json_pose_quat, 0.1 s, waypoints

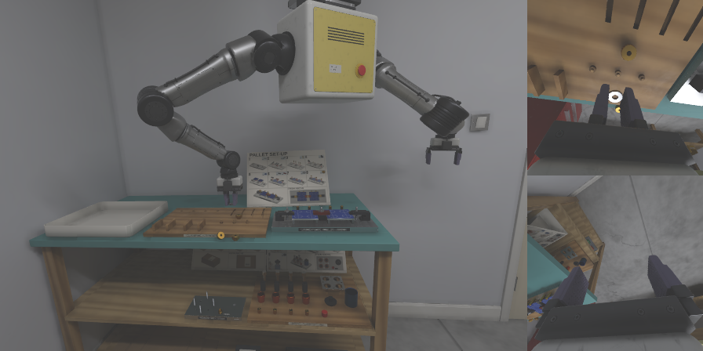R -119 -559 1037, 1 0 -100, -76 -65 -1, 94. L 211 313 927, 0 0 -100, -55 -83 0, 21. Base. Camera -714 638 1228, 87 -45 -20, -47 -88 -4
{"right": {"position": [-0.119, -0.559, 1.037], "rotation": [0.003, -0.908, 0.419, -0.002], "gripper": 0.094}, "left": {"position": [0.211, 0.313, 0.927], "rotation": [0.001, 0.957, -0.289, 0.000], "gripper": 0.021}, "base": [0.000, 0.000, 0.000]}

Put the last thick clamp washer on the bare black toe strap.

{"right": {"position": [-0.119, -0.560, 1.037], "rotation": [0.003, -0.907, 0.420, -0.001]}, "left": {"position": [0.148, 0.210, 0.929], "rotation": [0.001, 0.958, -0.288, 0.001], "gripper": 0.000}, "base": [0.000, 0.000, -0.001]}
